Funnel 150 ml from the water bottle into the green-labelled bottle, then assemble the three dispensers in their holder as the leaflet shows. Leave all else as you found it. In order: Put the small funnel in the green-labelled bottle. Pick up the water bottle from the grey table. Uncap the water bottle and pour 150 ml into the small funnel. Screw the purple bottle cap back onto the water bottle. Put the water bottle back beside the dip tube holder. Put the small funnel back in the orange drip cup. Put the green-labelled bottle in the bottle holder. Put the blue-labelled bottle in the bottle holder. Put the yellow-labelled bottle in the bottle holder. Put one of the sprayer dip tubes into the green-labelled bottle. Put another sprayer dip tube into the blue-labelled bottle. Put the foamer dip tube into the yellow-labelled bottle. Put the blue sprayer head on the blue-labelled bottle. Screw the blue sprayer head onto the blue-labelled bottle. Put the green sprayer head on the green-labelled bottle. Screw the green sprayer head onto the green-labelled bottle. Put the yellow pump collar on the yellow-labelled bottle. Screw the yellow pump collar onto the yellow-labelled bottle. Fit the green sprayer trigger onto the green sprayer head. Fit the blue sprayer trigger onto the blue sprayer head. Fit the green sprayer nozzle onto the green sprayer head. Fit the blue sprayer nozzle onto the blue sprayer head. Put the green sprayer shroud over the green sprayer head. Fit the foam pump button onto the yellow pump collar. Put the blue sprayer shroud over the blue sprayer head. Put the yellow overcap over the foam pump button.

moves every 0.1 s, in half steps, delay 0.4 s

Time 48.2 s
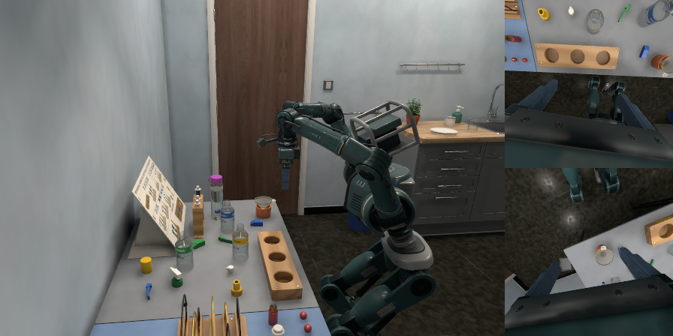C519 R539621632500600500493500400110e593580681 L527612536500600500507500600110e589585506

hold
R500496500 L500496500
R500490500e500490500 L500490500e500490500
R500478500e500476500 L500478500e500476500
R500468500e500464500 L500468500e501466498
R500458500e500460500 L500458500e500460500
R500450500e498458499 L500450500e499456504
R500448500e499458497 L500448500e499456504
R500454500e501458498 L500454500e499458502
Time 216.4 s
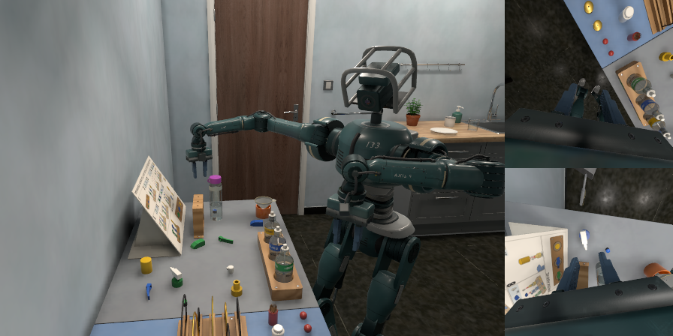C519 R438651641501600499589500545036e509587662 L562627461500600500422500562044e636575450

hold
R500502500
hold
hold
hold
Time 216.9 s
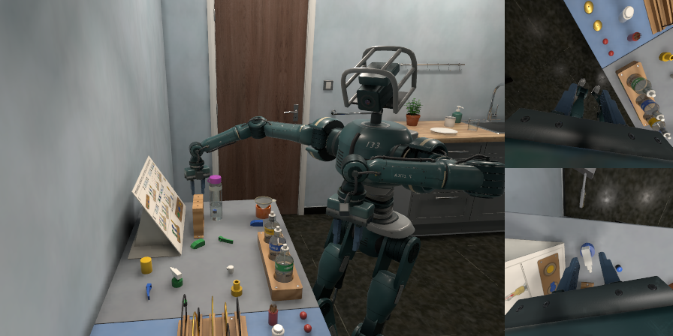C519 R435671644500600500591499542036e505592656 L562627461500600500422500562044e636575450

R498504492500506500500
R498506484499510502500
R497508486
R498508496500502500492
R500516500
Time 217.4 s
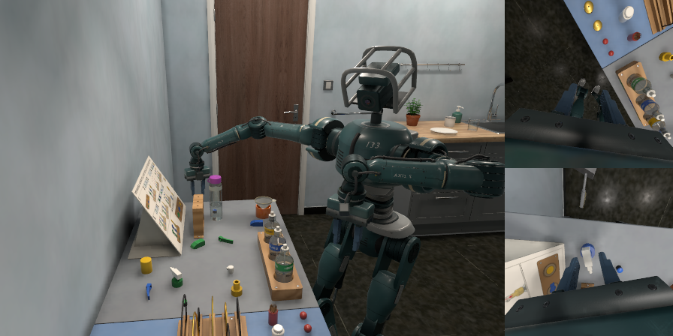C519 R435671644500600500591500542036e505592656 L562627461500600500422500562044e636575450

R500522500
R500524500
R500522500
R500514500
hold
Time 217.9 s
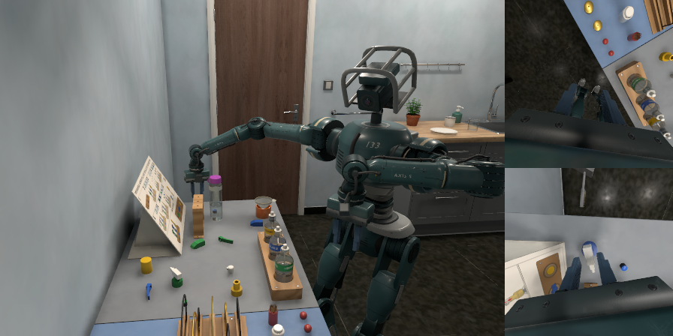C519 R435674642500600500592500538028e504593654 L562627461500600500422500562044e636575450

hold
R500500500500500500472
hold
hold
hold
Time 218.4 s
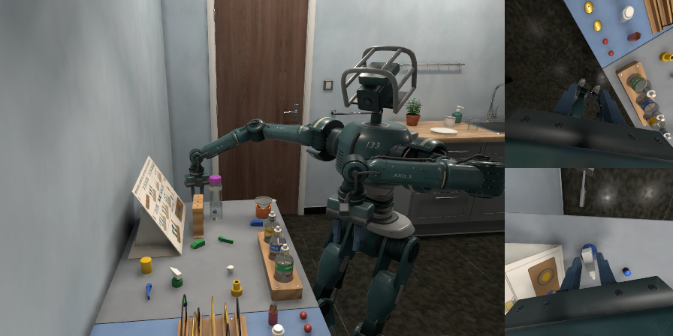C519 R435678642500600500592500538028e503595653 L562627461500600500422500562044e636575450

R500498500
R500490500
R502480501
R502468501
R500460500
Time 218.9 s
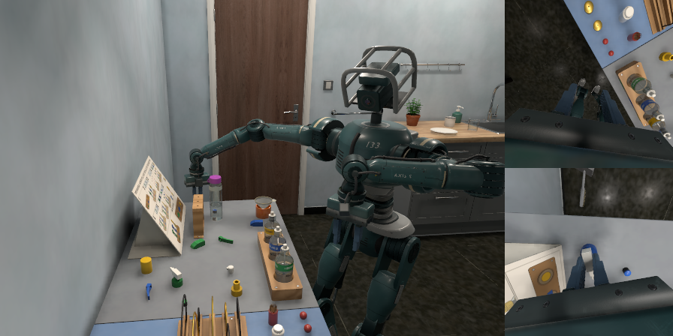C519 R435678642500600500592500538015e503595653 L562627461500600500422500562044e636575450

R500472500
hold
hold
hold
R534474506500476500500 L483500529496504509534
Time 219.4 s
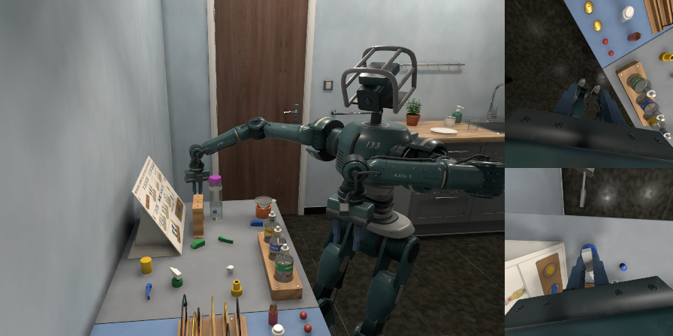C519 R435672642499600500592501538015e504592655 L562627461500600500422500562044e636575450

R570448513500450500500 L462502561489510519500
R590432519500432500500 L446510582485516531500
R593432519500424500500 L436526585481522540500e471498504
R587434510501420498500 L439548582476524544500
R583436502503420499500 L449564581473524544500
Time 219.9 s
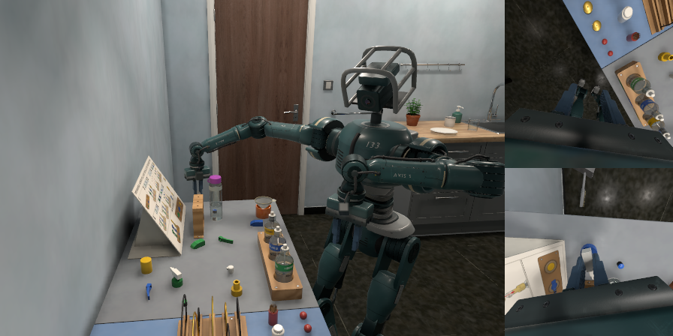C519 R437669642500600500590500544015e507591659 L560627462497600499422498563045e636575450

R576440490503420499500 L461570587474522543500
R571444480501420498500 L474568593473522540500
R565450467501418498500 L484560600472520539500
R560454456501418498500 L491550604473518537500
R555458446501420498500 L493540608475514534500e375562558
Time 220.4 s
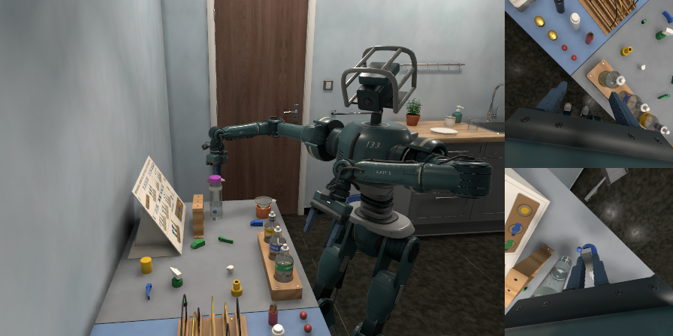C519 R460651645499600500542501591015e527598679 L545637484463591483438489578078e627576451

R550462435501420498500e494496498 L492534610475512531500e368566580
R546468427501420498500e476488486 L486530601476510529500e381566592
R543472425501420498500e467482481 L478528584479508524500e407556589
R540474418501420498500 L466528544484506516500
R536476416501420498500 L457526510491504511500
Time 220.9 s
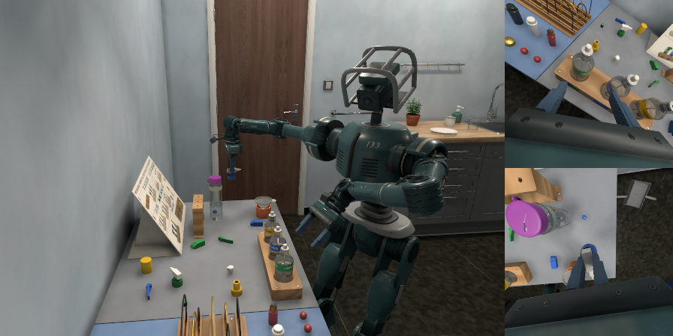C519 R477638635499600500470500595015e532600683 L541652510432567472456492589078e602590459

R536478413500420500500 L470516495
R535482411498420499500
R533484411498420499500 L500502500
R529486409500422500500 L500500500
R529488406500422500500e451454434
